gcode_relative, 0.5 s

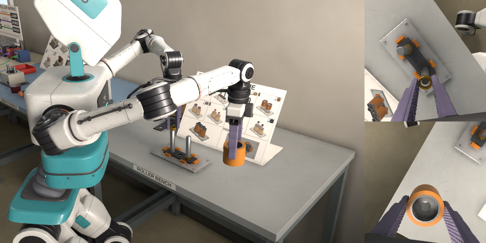R 569 -120 968, 0 0 -100, 35 94 0, 69. L 375 151 931, 0 0 -100, -96 -29 0, 28. Base. Camera 358 -1155 1519, 4 92 -40, 100 -4 1

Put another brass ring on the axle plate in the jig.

T1 G91 G1 X0.0 Y0.0 Z0.0 A0.0 B0.0 C0.0 S59.0
T2 G91 G1 X0.5 Y0.0 Z-64.6 A0.0 B0.0 C0.0 S0.4
